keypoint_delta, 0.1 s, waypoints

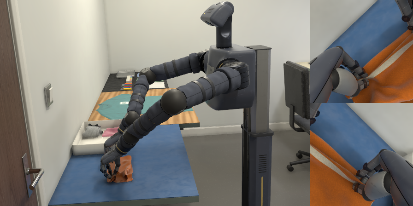R -243 731 1685, -1 100 -4, -98 -2 -20, 2, tips 17 33 124, 22 50 125, 4 50 125, -13 47 122, -27 49 109. L -233 730 1526, -2 100 6, 99 3 -15, 2, tips 15 -35 124, 19 -50 125, 4 -55 124, -12 -47 122, -28 -49 109. Base. Camera 748, -1 26 97, 100 6 0

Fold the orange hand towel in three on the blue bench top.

R499481499496499501505499503t500519494i498489495m500497499r500501499l500501500 L499481499496499503505500501t502482494i500512495m500502499r500502499l500500500 B500500500
